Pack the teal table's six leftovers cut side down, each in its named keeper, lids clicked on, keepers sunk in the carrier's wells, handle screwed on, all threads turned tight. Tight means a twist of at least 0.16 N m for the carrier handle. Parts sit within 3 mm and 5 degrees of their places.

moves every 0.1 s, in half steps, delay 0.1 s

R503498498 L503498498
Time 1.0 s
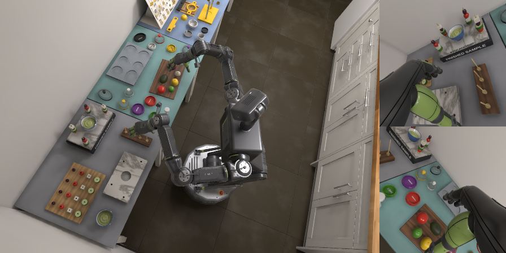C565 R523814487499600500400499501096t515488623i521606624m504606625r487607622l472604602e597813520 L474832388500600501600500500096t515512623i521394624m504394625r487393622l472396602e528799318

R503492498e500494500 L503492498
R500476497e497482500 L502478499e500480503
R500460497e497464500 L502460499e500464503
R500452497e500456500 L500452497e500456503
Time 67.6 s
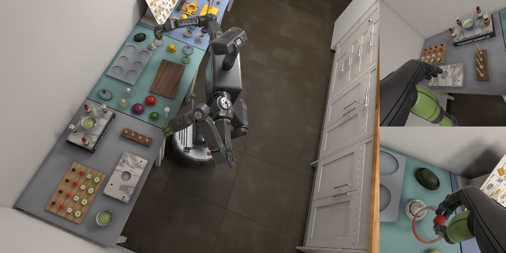C565 R486868593500600500432500574013t515533624i524562625m506561625r490541557l479541552e575826603 L519801382500600500598500519096t515512623i521394624m504394625r487393622l472396602e581798339

R494498392499494498500l500501499
R494498392500494500500r500502499
R495498394500494500500e444548459
R495498394e439544456
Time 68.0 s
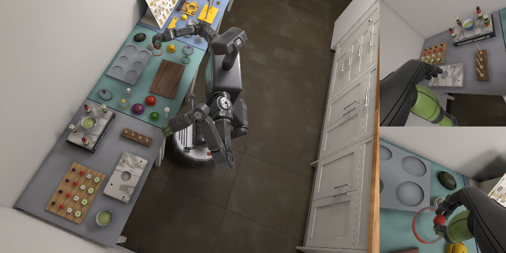C565 R484868570500600500429500571013t515533624i524562625m506561625r490542556l478542551e564838595 L519801382500600500598500519096t515512623i521394624m504394625r487393622l472396602e581798339

R495496394500496500500
R494498392500494500500
R494498392499494498500
R495498394499494498500e432510446
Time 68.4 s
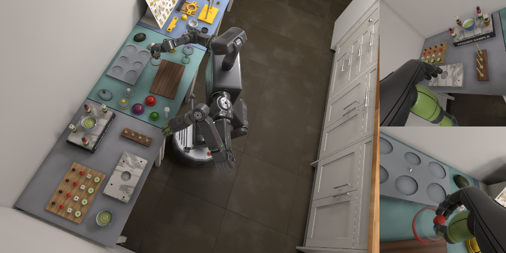C565 R483868546500600500427500568013t515533624i524562625m506561625r490543556l478542551e550848582 L518801382500600500598500519096t515512623i521394624m504394625r487393622l472396602e581798339

R496498395499494498500e419462473
R496498398497494500500e412432484
R497500400499496498500e410428470
R497498400499496498500e414436452
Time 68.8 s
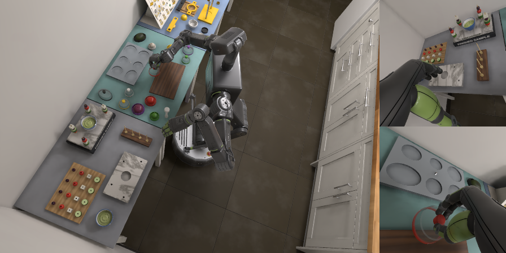C565 R481867523500600500424500565013t515533624i524562625m506561625r490543556l478542551e532837575 L518801382500600500598500519096t515512623i521394624m504394625r487393622l472396602e582798339

R497498397499496498500e421448439
R496498395499494498500e430460425
R496496395499494498500e439468416
R496496395498494501500i498489496e450476410
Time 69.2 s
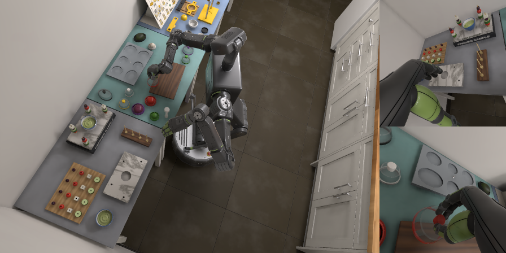C565 R480867500501600500422500562013t515533624i524562625m506561625r490543556l478542551e516827559 L518801382500600500598500519096t515512623i521394624m504394625r487393622l472396602e582798339

R496498395498494501500e454468407
R496502398499494498500e459454406
R496506415e470456420
R499510438498498501500e483470440
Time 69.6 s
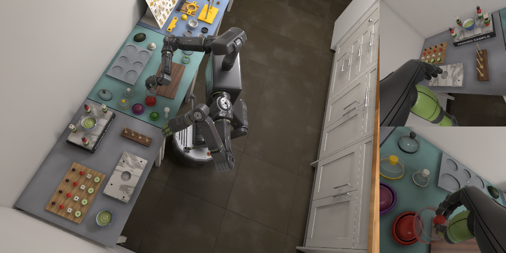C565 R479868478501600500419501559013t515533624i524562625m506561625r490543556l478542551e508819540 L518801382500600500598500519096t515512623i521394624m504394625r487393622l472396602e581798339

R501508469e492486466
R501500492
hold
hold
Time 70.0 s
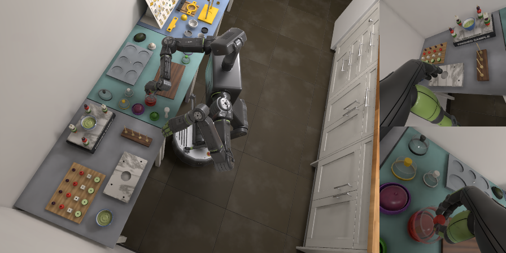C565 R479869474500600500419500559013t515533624i524562625m506561625r490543556l478542551e507817536 L518801382500600500598500519096t515512623i521394624m504394625r487393622l472396602e581798339

hold
hold
R502498503
hold
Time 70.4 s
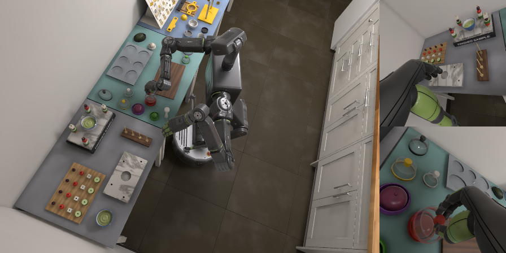C565 R479869474500600500419500559013t515533624i524562625m506561625r490543556l478542551e507817536 L518801382500600500598500519096t515512623i521394624m504394625r487393622l472396602e581798339

hold
hold
R500508503501500502500
R498518504e499496496
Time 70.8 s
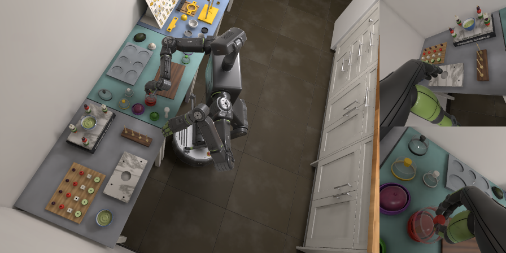C565 R478870474500600500419500559013t515533624i524562625m506561625r490543556l478542551e507818536 L518801382500600500598500519096t515512623i521394624m504394625r487393622l472396602e581798339

R500530503501500502500e498490494
R501534504e500500493
R502532503e502512496
R502524503
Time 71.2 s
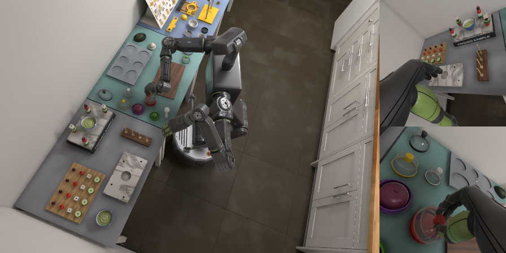C565 R478877475499600501419499559013t515533624i524562625m506561625r490543556l478542551e507818535 L518801382500600500598500519096t515512623i521394624m504394625r487393622l472396602e581797339

R503518500
R503516500
R504520502
R502526503
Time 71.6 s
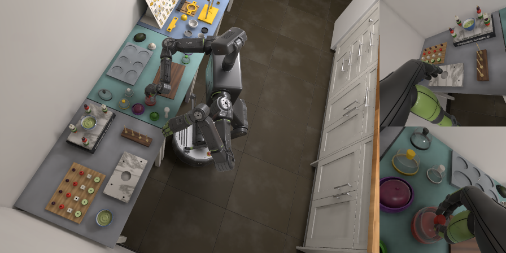C565 R478879474498600501419498559013t515533624i524561625m506560625r490543556l478542551e507819535 L519801382500600500598500519096t515512623i521394624m504394625r487393622l472396602e581797339

R502534503t502521492i499491497
R504538502
hold
hold
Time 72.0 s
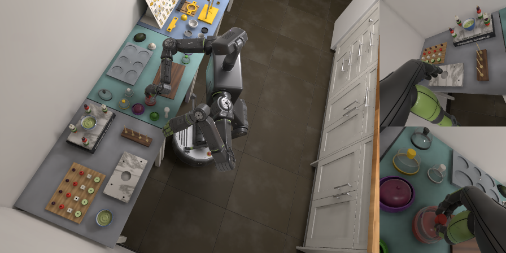C565 R478880474498600500419498559012t514533623i524561625m506561625r490543556l478542551e507820535 L519801382500600500598500519096t515512623i521394624m504394625r487393622l472396602e581797339

hold
R501508512502498496500
R498482524502496496500
R491458552502494499500e499464548
R485440576498494501500
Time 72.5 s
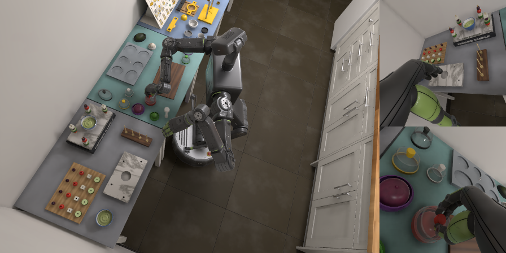C565 R478878477500600501418499557013t515534624i525562625m506561625r490543556l478542551e507817541 L518802381500600500598500519096t515512623i521394624m504394625r487393622l472396602e581798339

R485448596498492501500
R485464606500492500500
R482480609500492500500e536470598
R479486608499492498500
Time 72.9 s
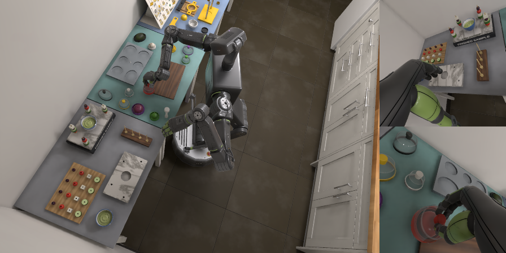C565 R473869498499600500415499552013t515534624i525562625m506561625r490543556l478542551e513810562 L519801382500600500598500519096t515512623i521394624m504394625r487393622l472396602e581798339

R479490608499492498500
R481490607500494500500
R482488609500494500500
R480488610500492500500e563482570
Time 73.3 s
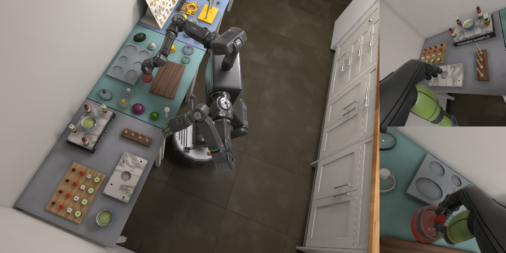C565 R469867522500600500412500548013t515534624i525562625m506561625r490543556l478542551e525807581 L518801382500600500598500519096t515512623i521394624m504394625r487393622l472396602e582798339

R480490610498492501500e565482563
R479490608498492501500e564486555
R479490608500492500500e559490545
R479490608501492502500e557492539
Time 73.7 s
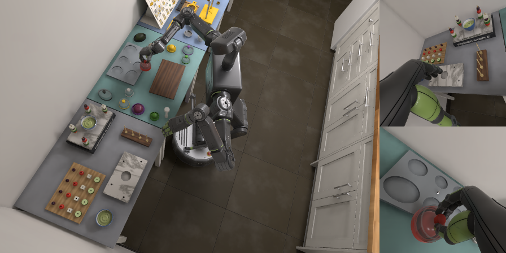C565 R464865545500600500409500542013t515534624i525562625m506561625r490543556l478542551e539803593 L518801382500600500598500519096t515512623i521394624m504394625r487393622l472396602e582798339

R481492607500494503500e551496531
R481494604498494501500e544498525
R485502586500494500500e529500515
R488506564501496502500e520502510
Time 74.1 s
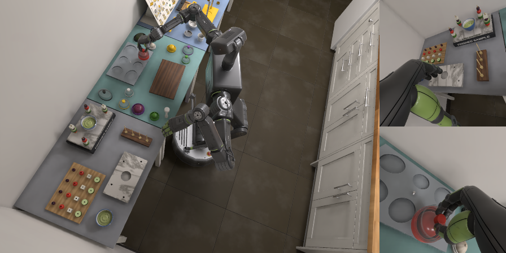C565 R459865568501600499407501537013t515534624i525562625m506561625r490543556l478542551e548803599 L518801382500600500598500519096t515512623i521394624m504394625r487393622l472396602e582797339

R495504534e508502504
R500498510e504500502
Re500498500
hold
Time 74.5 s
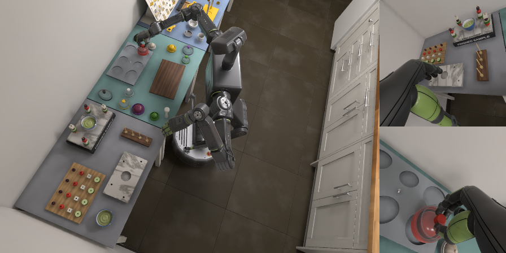C565 R458866575500600500407500536013t515534624i525562625m506561625r490543556l478542551e549803599 L518801382500600500598500519096t515512623i521394624m504394625r487393622l472396602e582797339

hold
hold
R504510499500500497500t502519494m500489495
R507522500
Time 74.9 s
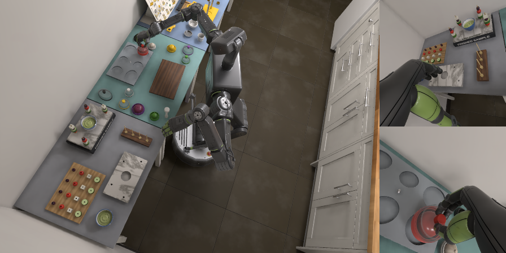C565 R458866574500600500407500536013t515534624i525562625m506561625r490543556l478542551e549803599 L518801382500600500598500519096t515512623i521394624m504394625r487393622l472396602e582797339

R506536498
R504544499
R504540499
R503526500500500500500
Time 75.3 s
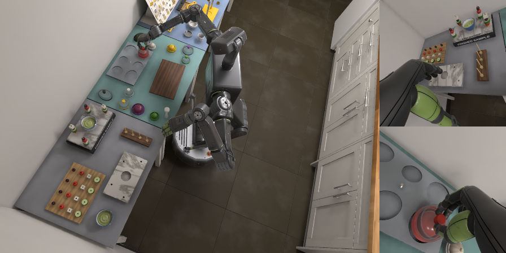C565 R459875574502600500407501536013t515533624i525562625m506561625r490543556l478542551e548806599 L518801382500600500598500519096t515512623i521394624m504394625r487393622l472396602e582797339

R502510499
hold
R503498500
hold
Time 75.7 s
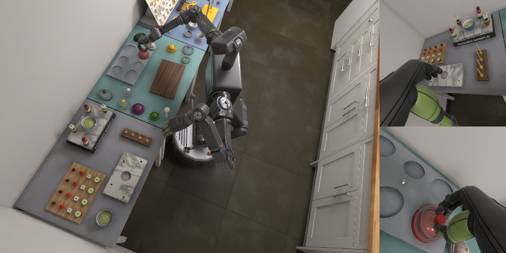C565 R459877574502600500407501536013t515533624i525562625m506561625r490543556l478542551e548807598 L518801382500600500598500519096t515512623i521394624m504394625r487393622l472396602e582797339

Rt501515495i498493498m499492496
R503498500t500505499i499498500m500497499
R504498499500498500500t500499500i500501500m500501500
Rt500497500i500503500m501503500
R502496499t500495500i500505500m500505500
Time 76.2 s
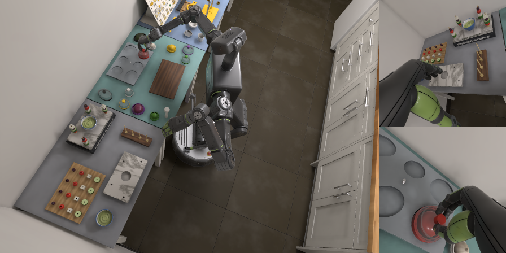C565 R459877574502600500406502535017t515532624i525564625m506563626r490543556l478542551e548807599 L518801382500600500598500519096t515512623i521394624m504394625r487393622l472396602e582797339

Rt500493500i499506500m500506500r500499502l500500503
R500492500t500495500r500498506l500499503
R503474500i499501500m500502500r500499505l501498506
R507456502i500499500m500499500r500499503l500499504
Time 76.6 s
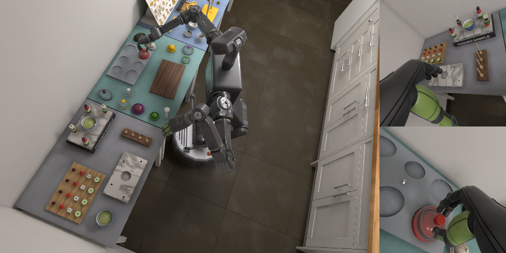C565 R459875574502600500406502535028t515526624i524570625m506569626r490541561l478540554e548806599 L518801382500600500598500519096t515512623i521394624m504394625r487393622l472396602e582797339

R534462509m500499500r500500502l500500503
R568482517i500499500r500500502l500500502
R592494523r500500502
R607498525r500500502
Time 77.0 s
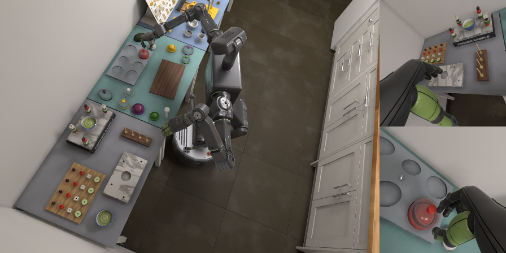C565 R471870577501600500406501535027t515526624i524568625m506568626r490541563l478540558e561804604 L518801382500600500598500519096t515512623i521394624m504394625r487393622l472396602e582797339

R611498527r500500502l500500501
R611498527r500500502
R611500527497500500500
R611500527r500499501l501499501e620488497 Le500500500
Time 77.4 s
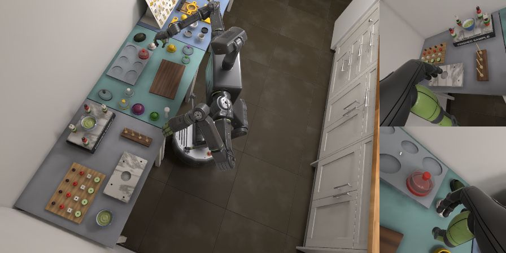C565 R495870584501600500406501535027t515526624i524568625m506568626r490541565l478540559e585801607 L519801382500600500598500519096t515512623i521394624m504394625r487393622l472396602e582797339

R611500527e623490487
R607498525498500501500e622486476
R608500526e619476465
R608500526500502500500e616470455
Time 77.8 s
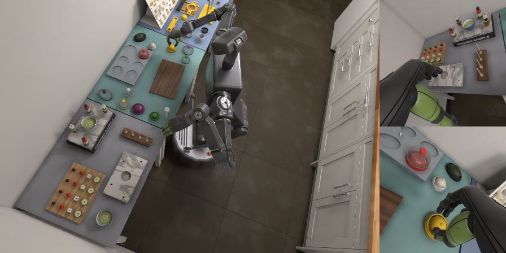C565 R519871590500600500406500535027t515526624i524568625m506568626r490540566l479539560e611798603 L519801382500600500598500519096t515512623i521394624m504394625r487393622l472396602e582797339

R606502528e612466446
R602504528500500500500e597464439
R585510523e569464448
R562514516
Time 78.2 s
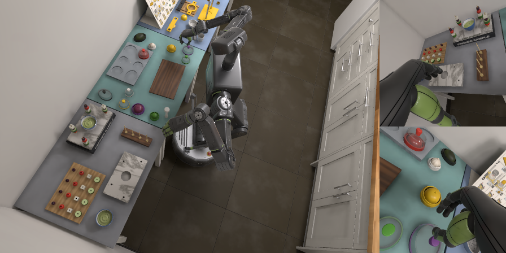C565 R541872595500600500406500535027t515526624i524568625m506568626r490540566l479539560e632790591 L519801382500600500598500519096t515512623i521394624m504394625r487393622l472396602e582797339

R530510510
hold
R498500501
hold
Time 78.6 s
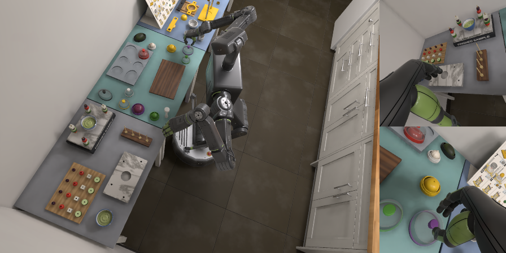C565 R545874597500600500406501535027t515526624i524568625m506568626r490540566l479539560e634788588 L519801382500600500598500519096t515512623i521394624m504394625r487393622l472396602e582797339

R498500501
R499508506
R500520510501500502500
R498530507
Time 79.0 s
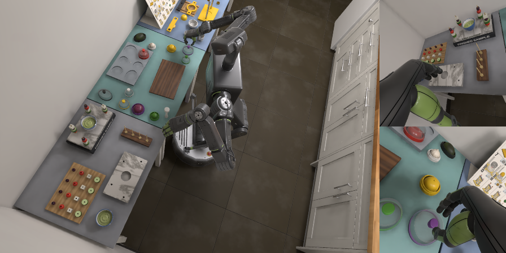C565 R545876598500600500406500535027t515526624i524568625m506568626r490540566l479539560e634789589 L519801382500600500598500519096t515512623i521394624m504394625r487393622l472396602e582797339

R497536502
R498534501
R499524498
R499512498
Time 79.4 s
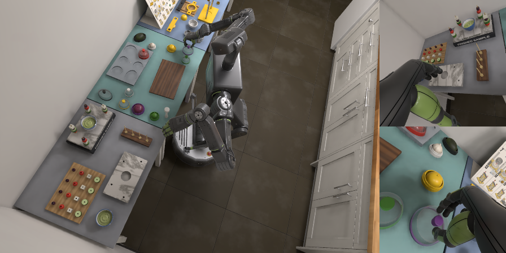C565 R545883598500600500406500535027t515526624i524568625m506568626r490540566l479539560e633795590 L519801382500600500598500519096t515512623i521394624m504394625r487393622l472396602e582797339

hold
hold
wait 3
R496500501
R494500499
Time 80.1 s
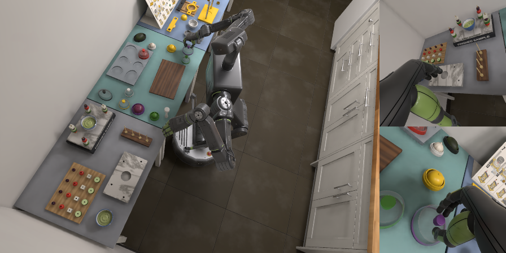C565 R545883598500600500406500535027t515526624i524568625m506568626r490540566l479539560e633795590 L519801382500600500598500519096t515512623i521394624m504394625r487393622l472396602e582797339

hold
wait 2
R500498500t500504500i500495500m500495500
hold
R500500500t500504500i500494500m500494500
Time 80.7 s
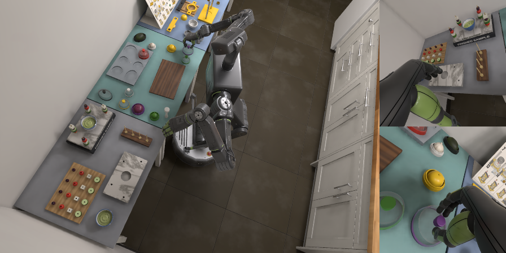C565 R545883598500600500406500535023t515527624i524566626m506566626r490540566l479539560e633796590 L519801382500600500598500519096t515512623i521394624m504394625r487393622l472396602e582797339

Rt500504500i500494500m500494500
R500500500t500504500i500494500m500494500
Rt500501500i500499500m500499500
Rt501509497i499496498m500497497r500500499l500500499
